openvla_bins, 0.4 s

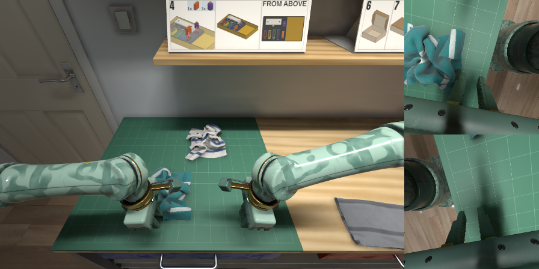R 117 231 473, -13 73 67, 1 -68 74, 22. L -126 233 472, 13 73 67, -1 67 -74, 22. Base. Head 0 43. Camera 1368, 0 -73 -68

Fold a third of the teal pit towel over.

128 128 128 128 128 128 52 128 128 128 128 128 128 51 129 188 128 128 128
